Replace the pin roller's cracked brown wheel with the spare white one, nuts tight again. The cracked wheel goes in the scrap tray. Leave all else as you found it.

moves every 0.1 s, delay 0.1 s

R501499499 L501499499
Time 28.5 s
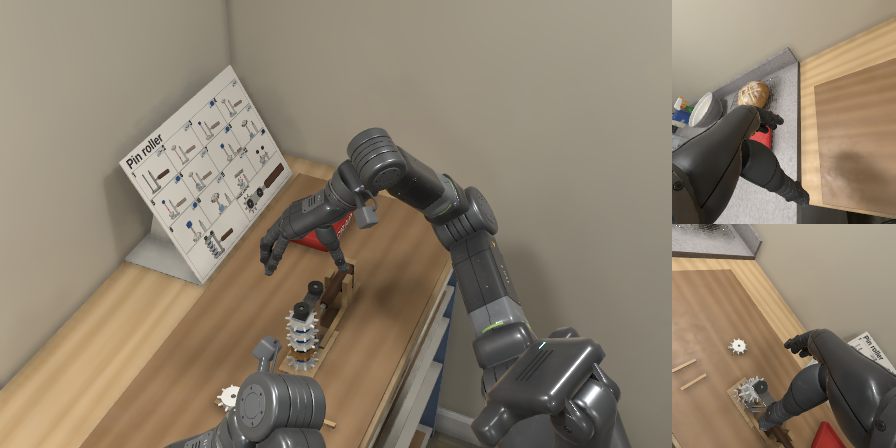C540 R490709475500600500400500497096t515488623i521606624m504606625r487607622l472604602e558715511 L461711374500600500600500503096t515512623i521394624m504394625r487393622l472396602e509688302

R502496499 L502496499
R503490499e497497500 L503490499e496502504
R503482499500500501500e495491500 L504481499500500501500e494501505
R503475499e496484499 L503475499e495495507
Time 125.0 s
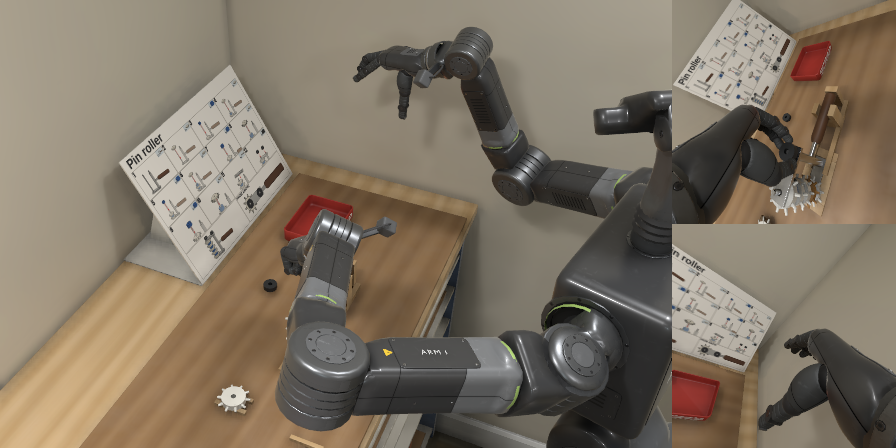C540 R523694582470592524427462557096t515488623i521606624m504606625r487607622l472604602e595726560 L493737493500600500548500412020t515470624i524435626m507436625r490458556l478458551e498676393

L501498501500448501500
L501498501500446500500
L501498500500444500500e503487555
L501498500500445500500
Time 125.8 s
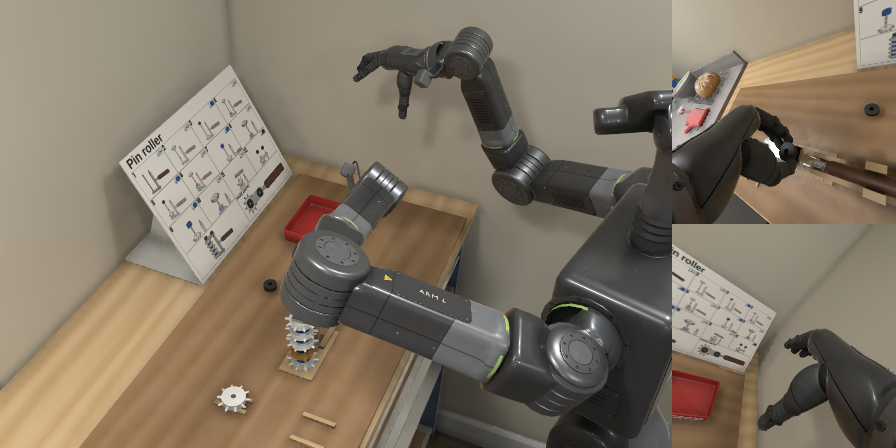C540 R523694583470592524427462557096t515488623i521606624m504606625r487607622l472604602e595726560 L493737493500600501591500541020t514470624i524435626m507436625r490457556l478458551e499669429

L501498499500444500500e518489536
L500498499501447500500e513496528
L500498499501453500500m499506497e511498522
L501498499500465500500e512494519
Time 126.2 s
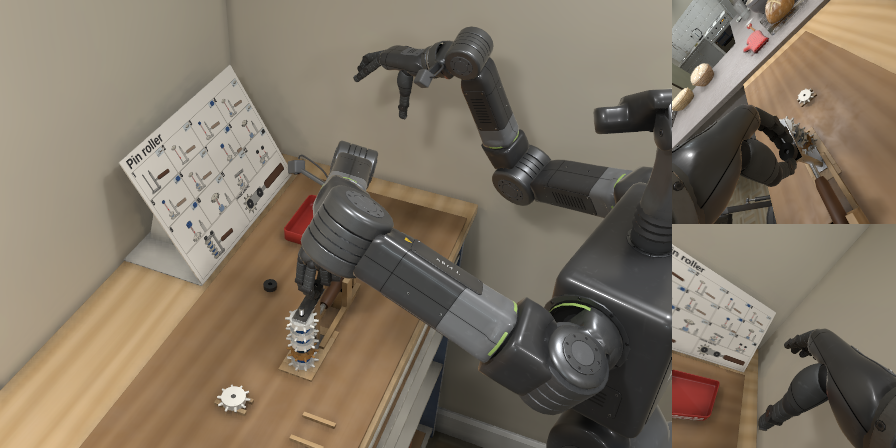C540 R523694583470592524427462557096t515488623i521606624m504606625r487607622l472604602e595726560 L493737493499600500537500593020t514470624i524435626m507436625r490457556l478458551e506664444

L501498499500481500500
Li499507498
Lt503491498i500506499m500504499
hold
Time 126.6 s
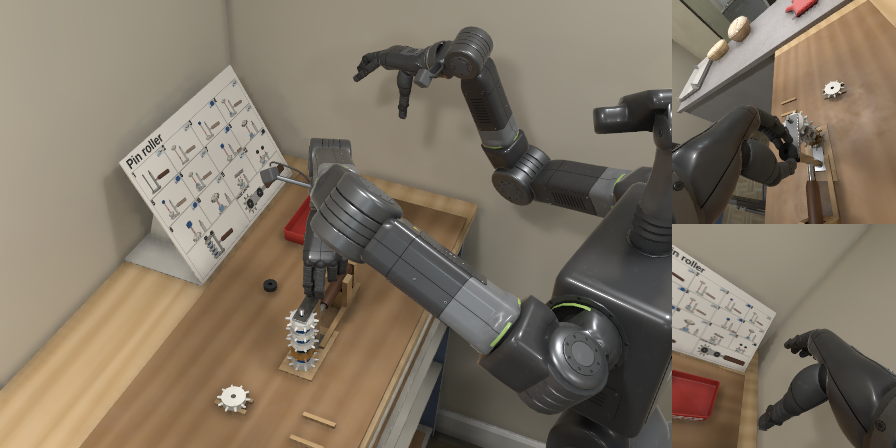C540 R523694583470592524427462557096t515488623i521606624m504606625r487607622l472604602e595726560 L493737493499600500504500600020t515470624i524435626m506436624r490457556l478458551e509663448

hold
Li499505498
hold
L500498498
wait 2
Lt501491498
L500498499500501500500t501496499i499502499m500501499
Lt500501500i500499500m500499500
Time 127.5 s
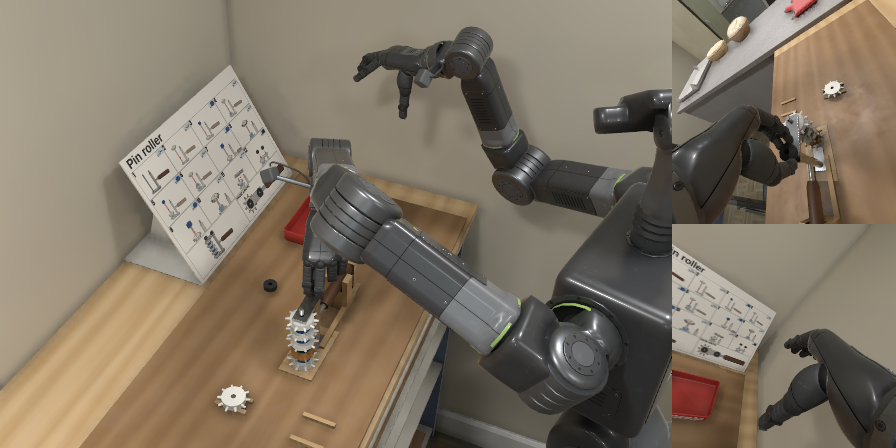C540 R523694583470592524427462557096t515488623i521606624m504606625r487607622l472604602e595726560 L493737493499600500505500600020t515471624i524436625m506436625r490457556l478458551e508663448

L501498499500503500500e503496501
L501498498500515500500t500502500i500498500m500498500
L501498499500529500500t500502500i500498500m500498500
L501499499500542500500t500504500i500496500m500496500
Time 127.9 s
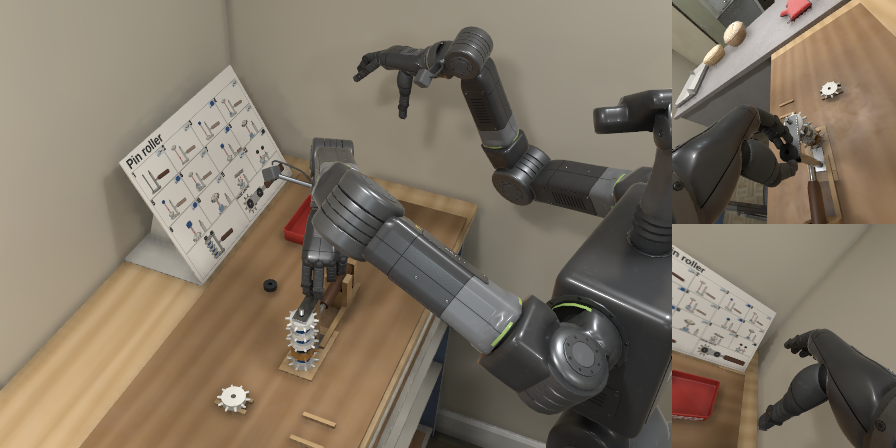C540 R523694583470592524427462557096t515488623i521606624m504606625r487607622l472604602e595726560 L493737493499600500513500599024t515473625i524434625m506435625r490457556l478458551e509661447

L501499499500550500500t500504500i500496500m500496500r500502504l500502504e500485481
L501499499500554500500t500503500r500501503l500501503
L501499499500554500500t500501500r500502507l501502506e491493466
L501499499500555500500m501499501r500501504l500501503e485502459
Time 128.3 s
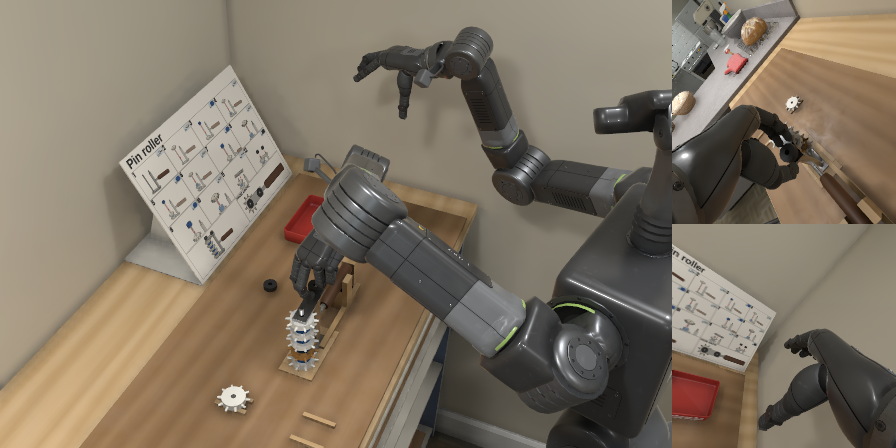C540 R523694583470592524427462557096t515488623i521606624m504606625r487607622l472604602e595726560 L493737493500600500572501570032t515477624i524430625m506430625r490458559l478460553e509656440

L500499499500554500500r500500504l500500503
L500499499500555500500i499500500r500500502l500500502
L501499499500555500500r500500502e484519444
L501499499500555500500r500500502
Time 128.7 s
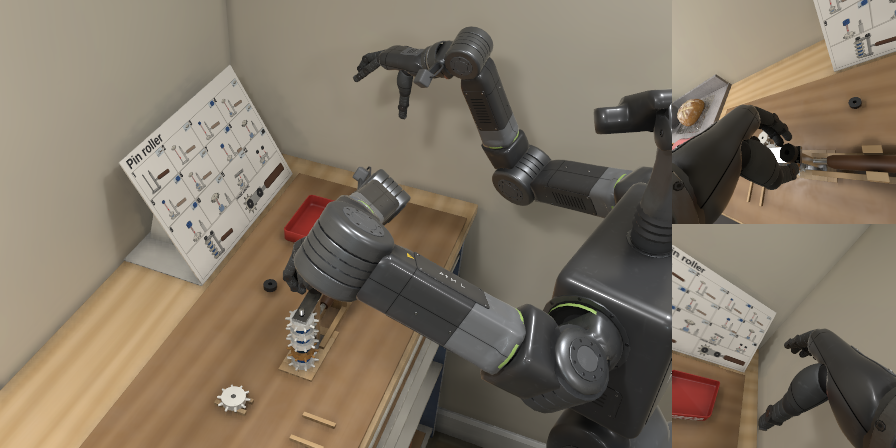C540 R523694583470592524427462557096t515488623i521606624m504606625r487607622l472604602e595726560 L493737493500600500600500499033t515477624i524430625m507429626r490459563l478460557e503657422

L500500498500553500500r500500502l501500501
L500499499500550500500r500501501e497517454
L500499499501547499500r500501501
L500499500501543499500l500500501
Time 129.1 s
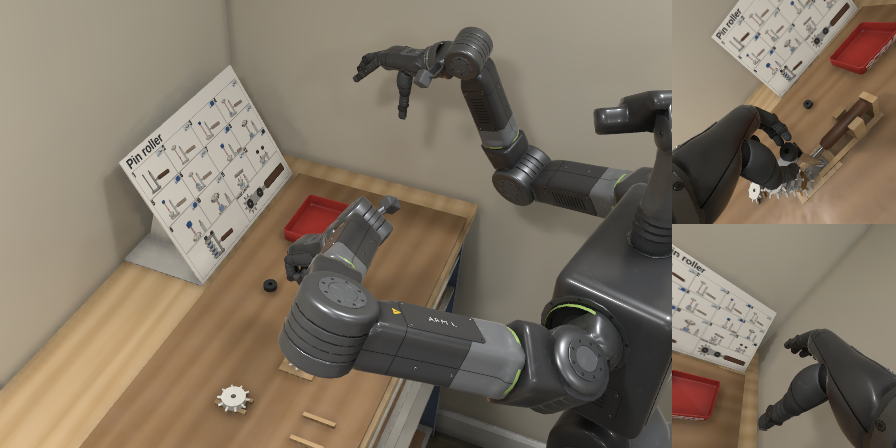C540 R523694582470592524427462557096t515488623i521606624m504606625r487607622l472604602e595726560 L493737493499600499573500431033t515477624i523430625m507429626r490459566l479460559e500666401

L500499500501539499500
L500499500500537500500e495523490
L500499500500537500500e492533493
L500499500500539500500
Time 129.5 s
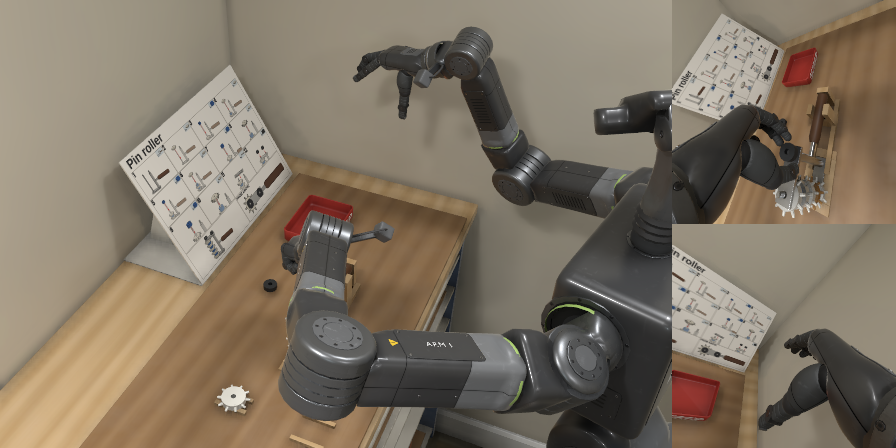C540 R523694582470592524427462557096t515488623i521606624m504606625r487607622l472604602e595726560 L493737493499600500523500403033t515477624i523430625m507429626r490460566l478461560e499673392

L500499499500541500500
L501499500500545500500
L502500500500549500500
L502499501500553500500
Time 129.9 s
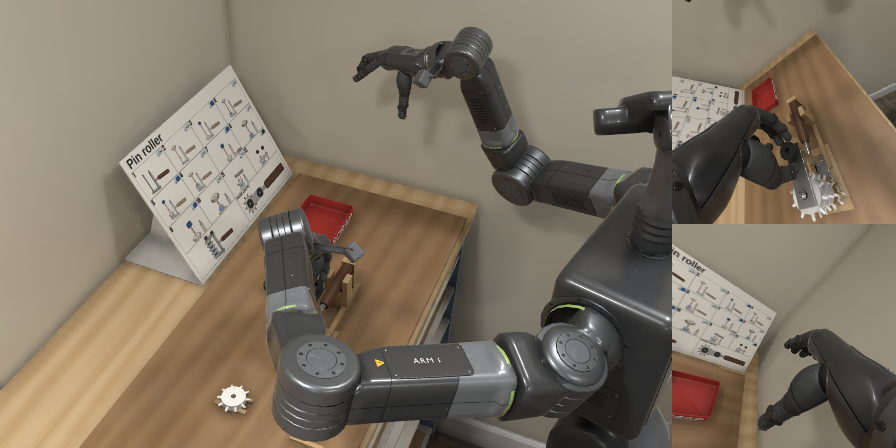C540 R523694582470592524427462557096t515488623i521606624m504606625r487607622l472604602e595726560 L493737492499600499467499405033t515477624i523430625m507429626r490460566l478460560e496683395

L502499501500554500500
L502499500500556500500e497504551
L502499500499555500500
L501498500499550501500
